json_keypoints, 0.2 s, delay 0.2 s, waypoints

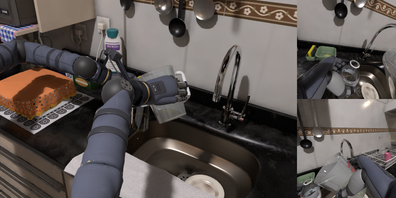R 643 163 257, 27 70 -66, 94 -5 33, 93, tips 14 -7 124, 20 103 125, 4 99 126, -13 95 122, -28 97 106. L 607 309 160, 59 -49 -64, -61 -79 4, 56, tips 17 -8 124, 21 -79 125, 4 -78 126, -13 -75 121, -27 -73 109. Camera 445 -491 635, 20 84 -51, 98 -21 3
{"right": {"points": [610.6, 79.2, 336.7, 589.2, 165.8, 238.5, 695.9, 160.4, 275.7], "thumb": [14.3, -7.2, 124.1], "index": [20.4, 102.9, 125.1], "middle": [4.3, 98.9, 125.8], "ring": [-12.7, 95.5, 122.2], "little": [-27.8, 97.2, 106.0]}, "left": {"points": [535.8, 368.3, 236.9, 583.4, 279.5, 161.6, 629.6, 339.2, 158.3], "thumb": [16.9, -8.0, 124.4], "index": [21.4, -78.8, 125.5], "middle": [3.5, -78.2, 125.7], "ring": [-12.6, -74.6, 121.2], "little": [-27.3, -72.6, 109.2]}}

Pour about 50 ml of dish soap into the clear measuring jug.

{"right": {"points": [553.7, 95.7, 300.5, 519.0, 187.6, 216.0, 614.1, 191.9, 238.1], "thumb": [14.8, 23.7, 126.1], "index": [20.3, 94.8, 127.1], "middle": [4.5, 90.4, 125.9], "ring": [-12.6, 91.6, 122.7], "little": [-27.7, 97.9, 105.9]}, "left": {"points": [497.4, 420.3, 246.8, 546.6, 335.3, 171.3, 585.8, 382.5, 168.7], "thumb": [18.1, -38.9, 119.4], "index": [21.0, -61.9, 122.5], "middle": [4.3, -68.1, 123.6], "ring": [-12.4, -72.2, 120.9], "little": [-27.1, -73.4, 109.1]}}
